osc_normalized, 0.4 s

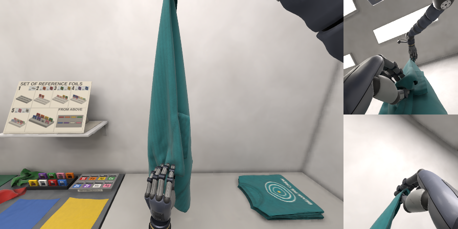R 576 0 1791, 94 17 -31, 30 6 95, 0, tips 12 53 118, 23 55 125, 3 60 126, -12 51 122, -28 53 110. L 473 -1 1260, 73 -23 64, 61 -19 -77, 22, tips 15 -29 125, 21 -64 125, 4 -67 125, -13 -64 122, -27 -66 109. Base. Head 0 16. Camera 144 0 1535, 96 0 -28, 0 -100 0

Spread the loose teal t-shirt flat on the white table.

[0.000, 0.000, 0.000, 0.000, 0.000, 0.000, 1.00, 0.000, 0.000, 0.000, 0.000, 0.000, 0.000, 0.000, 0.000, 0.000, 0.000, 0.000, 0.000, 0.000, 0.000, 0.000, 0.012, -0.001, -0.005, 0.000, 0.000, 0.000, 0.82, 0.001, -0.035, 0.000, 0.000, 0.031, 0.000, 0.000, 0.031, 0.000, 0.000, 0.032, 0.000, 0.000, 0.032, 0.000, 0.000, 0.000, 0.000, 0.000, 0.000]
